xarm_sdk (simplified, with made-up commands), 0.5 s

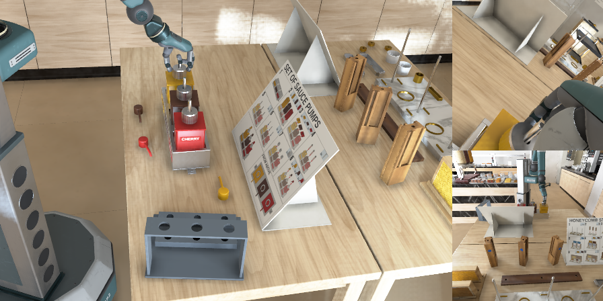R 353 -440 971, 7 3 -100, 43 -90 0, 28, tips 17 17 124, 14 76 125, 6 45 70. Base. Camera -873 -885 1723, 75 16 -64, 27 -96 7
arm.set_servo_cartesian([353.0, -440.5, 971.3, 179.7, -4.5, 25.7])
arm.set_gripper_position(249)
arm.move_thumb(16.8, 17.2, 124.4)
arm.move_index(14.0, 75.9, 125.0)
arm.move_middle(6.4, 44.8, 69.6)
base.move(0.0, 0.0, 0.0)

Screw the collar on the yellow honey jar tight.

arm.set_servo_cartesian([352.5, -440.6, 971.3, 179.8, -4.4, 25.6])
arm.set_gripper_position(145)
arm.move_thumb(-7.3, 25.7, 124.1)
arm.move_index(36.0, 66.7, 125.1)
arm.move_middle(6.4, 44.8, 68.8)
base.move(-0.1, 0.0, 0.0)
